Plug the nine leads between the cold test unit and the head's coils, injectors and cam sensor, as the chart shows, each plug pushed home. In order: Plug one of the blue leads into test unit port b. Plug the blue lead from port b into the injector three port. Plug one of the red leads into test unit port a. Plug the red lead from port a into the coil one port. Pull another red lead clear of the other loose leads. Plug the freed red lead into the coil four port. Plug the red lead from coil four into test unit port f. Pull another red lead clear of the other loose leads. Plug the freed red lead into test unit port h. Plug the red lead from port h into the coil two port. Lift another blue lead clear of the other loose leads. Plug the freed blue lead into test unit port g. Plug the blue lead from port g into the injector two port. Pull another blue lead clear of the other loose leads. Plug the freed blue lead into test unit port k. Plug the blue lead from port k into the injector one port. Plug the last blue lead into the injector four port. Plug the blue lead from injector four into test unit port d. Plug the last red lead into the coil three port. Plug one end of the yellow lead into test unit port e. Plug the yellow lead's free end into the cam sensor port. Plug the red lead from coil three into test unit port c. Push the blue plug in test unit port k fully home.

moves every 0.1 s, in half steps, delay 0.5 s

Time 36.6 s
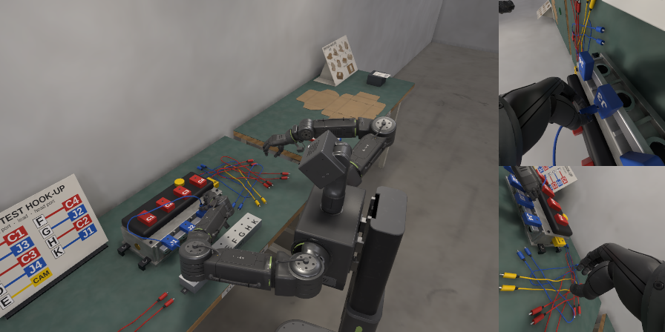C536 R524729586477595522404475507025t512520604i518558606m503558606r490559602l477560592e628684557 L453755529423558528465499406003t513473604i515452604m506462553r491464547l482465543e462713424

L499512497
L497512498i505523488
L497512498501500498500
Lt508473487
L498512499
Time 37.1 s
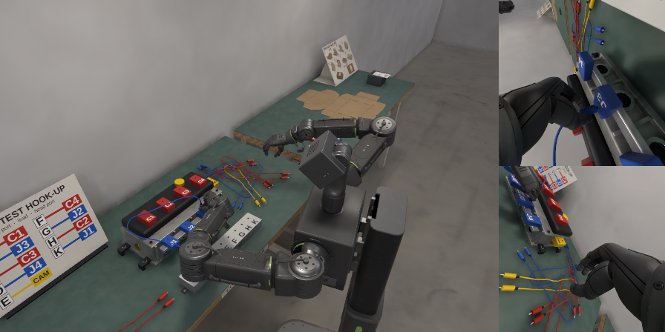C536 R524729586476595522404474507025t512520604i518558606m503558606r490559602l477560592e628684557 L453755529423558528465500406003t513473604i514452604m506462553r491464547l482465543e462714424

L499512497
L501512498
L500512496
L499514494501500498500
L496514495
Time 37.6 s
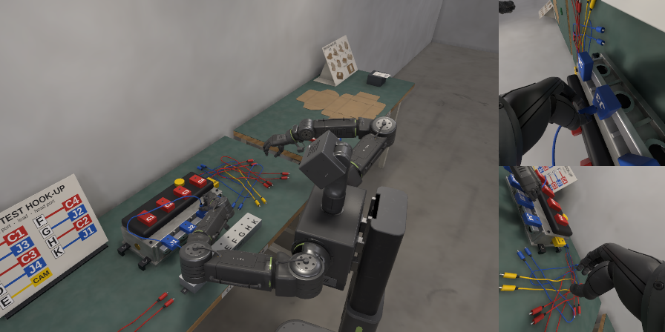C536 R524729586476595522404474507025t512520604i518558606m503558606r490559602l477560592e628684557 L453755529424558529465501406003t512472604i514452604m506462553r491464547l482465543e462715424

L493514496
hold
L497508498t509474488
hold
hold
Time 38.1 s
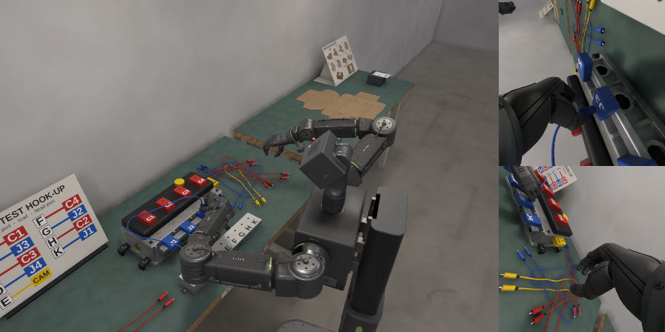C536 R524729586476595522404474507025t512520604i518558606m503558606r490559602l477560592e628684557 L453756529424558529465501406003t511472604i513451604m506462553r491464547l482465543e462715424

L499506497t507480492i504519492
L499504497t502493498i501507498
L498500496500500500500t500501500i500499500
L498498496t500501500
Lt501502500i500499500
L502494497t501502500i500499500
L514484492t501506500i500495500m500500501r500501501l500501501
L529470487t500505500i500493500m500501505r500500503
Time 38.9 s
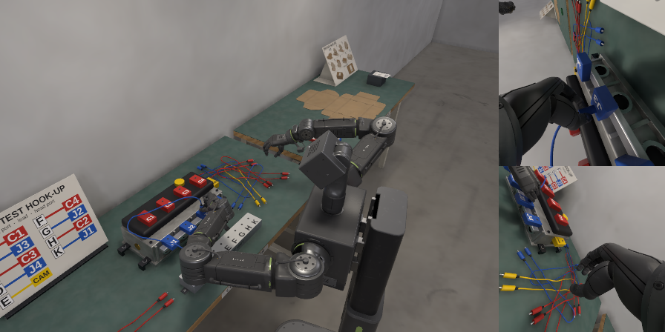C536 R524729586476595522404474507025t512520604i518558606m503558606r490559602l477560592e628684557 L453756529424558529465501406004t512472604i513451605m506462553r491464547l482465543e462716423

L541460483m500501504r500501505l500502504e497472493
L546454479501500498500i500498501m500501506r500501503l500501503
L540454473506496487500m500500505r501502504
L532458463510490473500m500500504l501500501
L517464450513486464500i499500500l501500501
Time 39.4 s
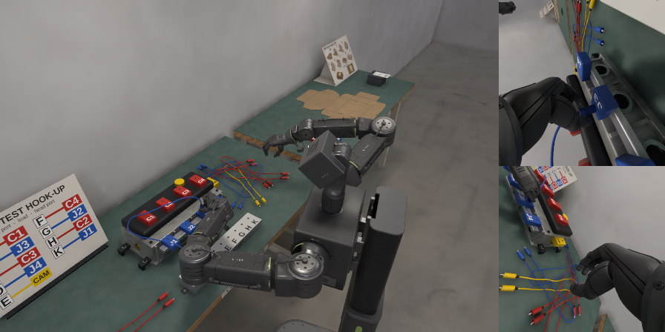C536 R523729586477595522404475507025t512520604i518558606m503558606r490559602l477560592e628684557 L453756529424558529465501406009t513476604i513447605m506462553r491464547l482465543e462715423

L504474437514484459500m500500501r500500502l500500501
L493482425513484456500m500500501l500500501
L484488417513484456500l500500501
L474494409513484456500l500500502e507504401
L468500404512482458500e513500392
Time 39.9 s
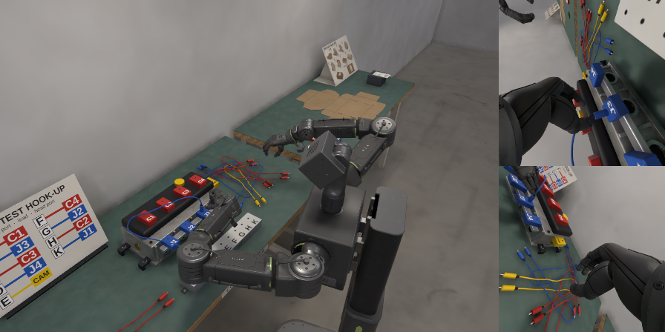C536 R524729586476595522404474507025t512520604i518558606m503558606r490559602l477560592e628684557 L461748525427562529467506406014t513479604i513442606m506463561r492466553l482467547e461711420

L462504399510482457500
L458508396510482457500
L454512392511482455500
L452514392510480457500
L448518390509480456500
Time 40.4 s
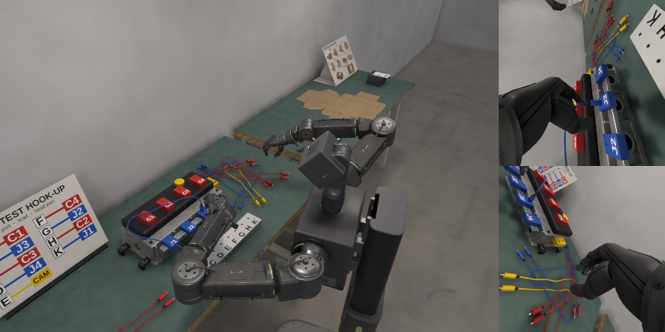C536 R523729586476595522404474507025t512520604i518558606m503558606r490559602l477560592e628684557 L459744508447580528484523404015t513479604i512442606m506463562r492466555l482467549e461712398

L448520390509480456500
L448524390509480456500
L446526391508478458500
L446528391508478458500
L446530393506478457500
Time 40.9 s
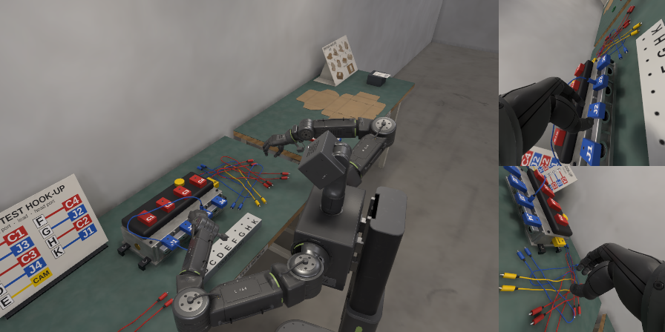C536 R523729586476595522404474507025t512520604i518558606m503558606r490559602l477560592e628684557 L452746489467590529503532405015t513479604i512442606m506463562r492466555l482467550e466712380

L447532396506478457500
L449536400505478458500e530510467
L450538403505478458500e522506476
L452542407505478458500
L455544413505478458500
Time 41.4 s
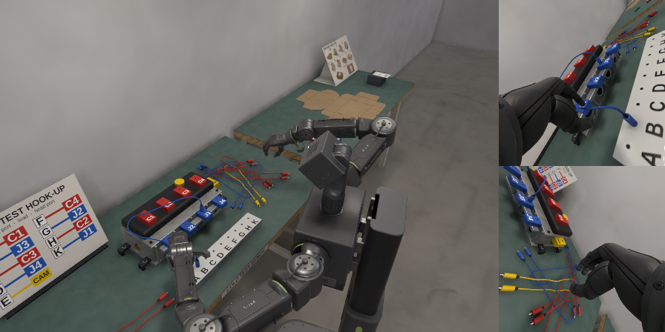C536 R523729586476595522404474507025t512520604i518558606m503558606r490559602l477560592e628684557 L441752467491595531526532409015t513479604i512442606m506463562r492466555l482467550e475713363

L461546419502476459500
L466550429502476459500
L470554442501476461500
L480558460500476462500
L490556475501478465500
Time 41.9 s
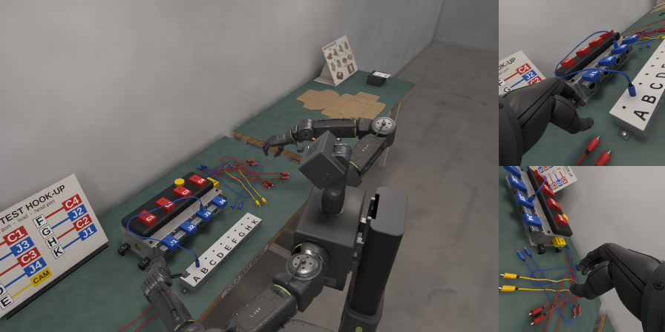C536 R523729586477595522404475507025t512520604i518558606m503558606r490559602l477560592e628684557 L430760446517592535551522417015t513479604i512442606m506463562r492466555l482467550e482716355

L497540486499484476500
hold
hold
hold
hold
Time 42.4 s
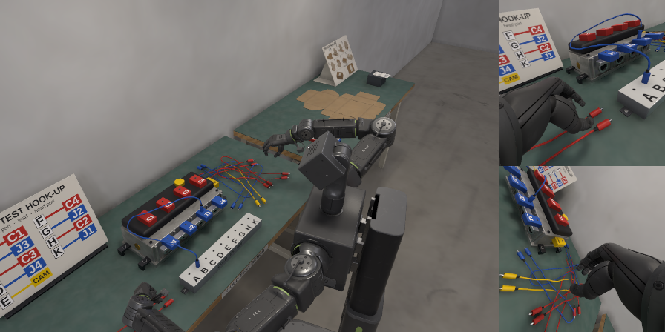C536 R523729586477595522404474507025t512520604i518558606m503558606r490559602l477560592e628684557 L424771433536584541568506427015t513479604i512442606m506463562r492466555l482467550e481720357

hold
hold
L502498501
L503498502
hold
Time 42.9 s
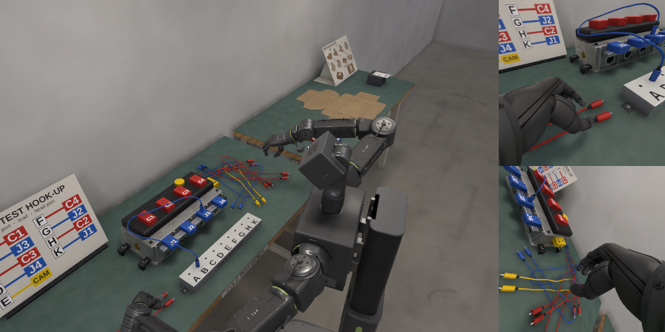C536 R523729586477595522404475507025t512520604i518558606m503558606r490559602l477560592e628684557 L423775432541581542572500431015t513479604i512442606m506463562r492466555l482467550e481720357

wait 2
L510508506501500498500
L519518514504498498500
L527528521
L529534525504496498500
L524536522
L518534516
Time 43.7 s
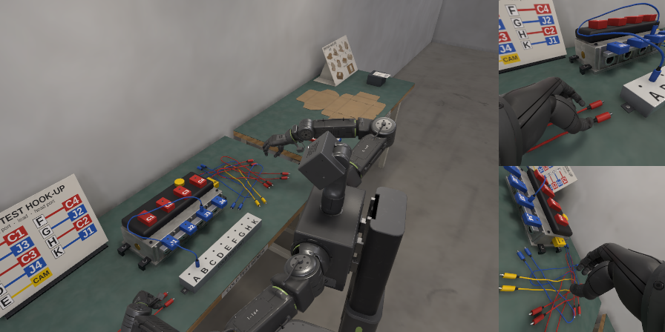C536 R523729586477595522404475507025t512520604i518558606m503558606r490559602l477560592e628684557 L424775433541581543572500431015t513479604i512442606m506463562r492466555l482467550e481720357

L510532511
L509530508
L506522506
hold
Lt500500501
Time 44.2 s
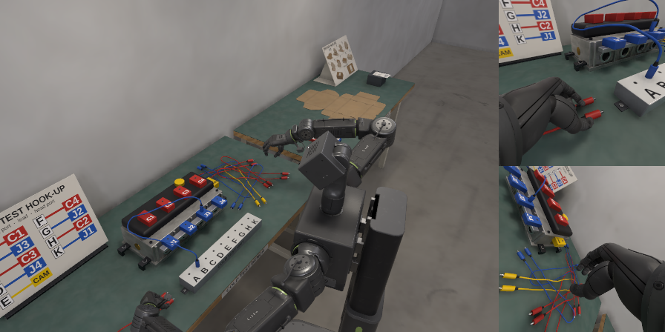C536 R523729586477595522404475507025t512520604i518558606m503558606r490559602l477560592e628684557 L428781437541579545573500432015t513479604i512442606m506463562r492466555l482467550e481722357

Lt500499501i500503500
Lt499496500i500505500
Lt499495500
Lt499494500i500506500
Li500506500
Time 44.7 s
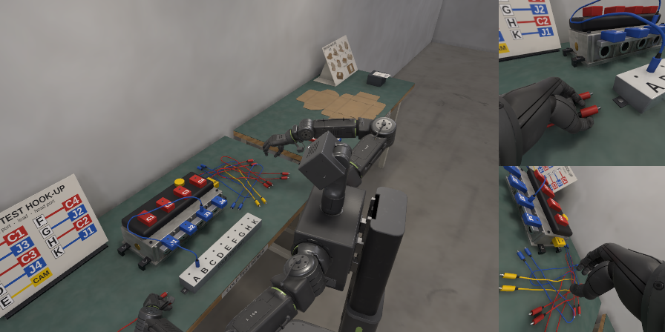C536 R524729586476595522404474507025t512520604i518558606m503558606r490559602l477560592e628684557 L429785438541579545573501432014t513479604i512442605m506463562r492466555l482467550e481725358

Lt499495500i501507500
Lt499495499i501508499
Lt499494499i501509499
Li501508497
Lt500486495i502516494m500500498r500500498l501500499
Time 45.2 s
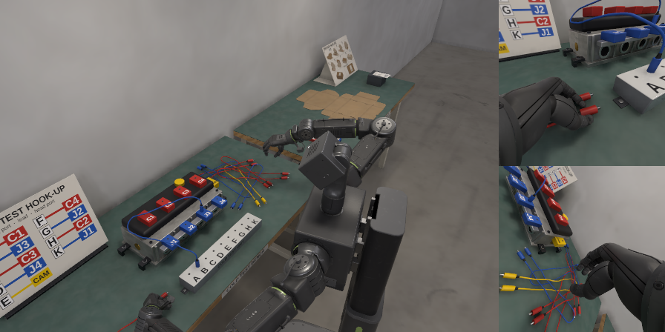C536 R524729586477595522404475507025t512520604i518558606m503558606r490559602l477560592e628684557 L429785439541579545573501432007t514474605i513446606m506463562r492466555l482467550e481725359

Lt502478491i504523489m500500497l501500498
Lt501477490i504523489r500500497
Lt502477490i505524489m500500497l500500498
Lr500500498l500500498
Lm500500497r500500498
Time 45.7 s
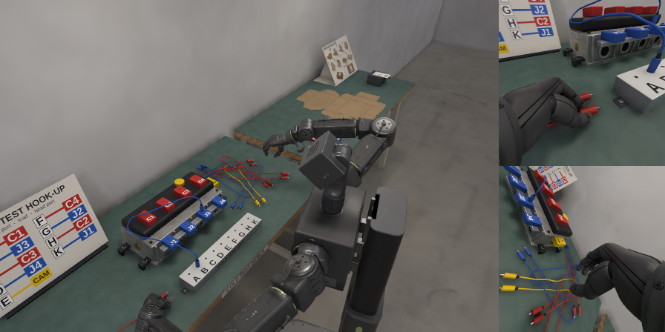C536 R524729586477595522404474507025t512520604i518558606m503558606r490559602l477560592e628684557 L429785439541579545573500432003t514472605i513450606m506463562r492466555l482467549e481725359

Lr500500498l500500498
hold
Lm500500498r500500498l500499498
L504502498
L504490498
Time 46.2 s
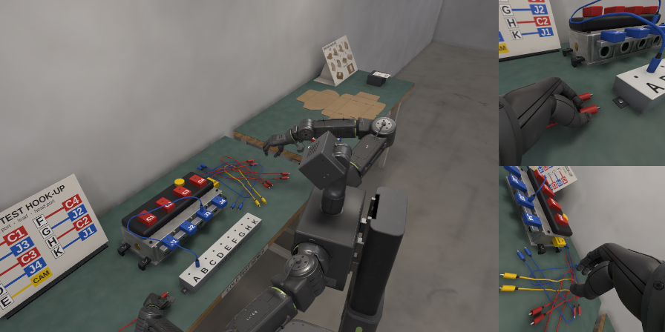C536 R524729586476595522404474507025t512520604i518558606m503558606r490559602l477560592e628684557 L429785439541579545573501432002t514471604i513451606m506463557r492467551l482467546e481725359

L503476499t501478491m500500498r499499499l500499499
L501456498e504472490
L501442498t500484494i503518493m500499498r500499499l500499499
L503442499t500490497i502512496r500499499
L501450498501500498500t500489497
L502466501r500499499
L501482498t501488496r500499499
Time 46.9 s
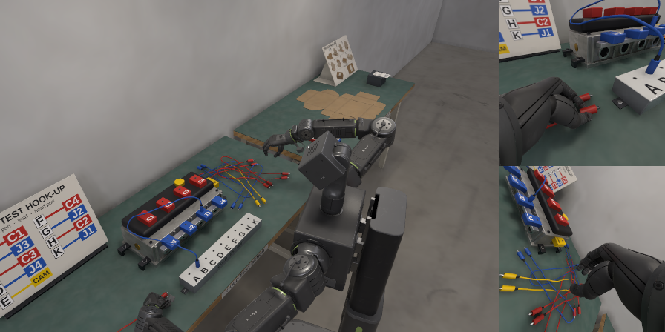C536 R523729586477595522404475507025t512520604i518558606m503558606r490559602l477560592e628684557 L429782439541579545573500432002t513471604i513451606m506463554r492466548l482465543e481723358

hold
hold
hold
hold
hold
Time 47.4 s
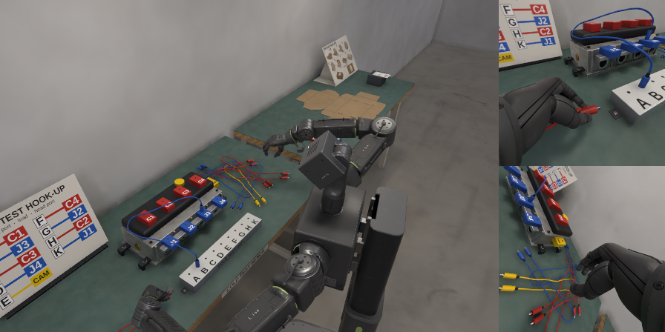C536 R523729586477595522404475507025t512520604i518558606m503558606r490559602l477560592e628684557 L430774439542579545574500432004t513472605i513450606m506462552r492465547l482465543e482719356

L502492501499508509500
L505484503498516518500
L507478507499524528500
L510476511500528533500
L513476513499532535500
L514476516501532536500
L517478518501532536500
